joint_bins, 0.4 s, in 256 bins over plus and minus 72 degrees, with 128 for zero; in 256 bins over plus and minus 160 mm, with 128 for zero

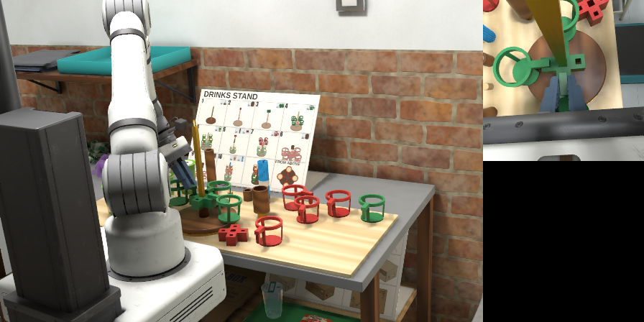R joints -39 42 101 -29 59 -34, 492 234 115, 3 -51 -86, -100 -5 -1, 11. Torso joints 538. Camera -749 -794 714, 78 54 -32, 54 -84 -8

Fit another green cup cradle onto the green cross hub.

128 130 128 127 126 129 19 128
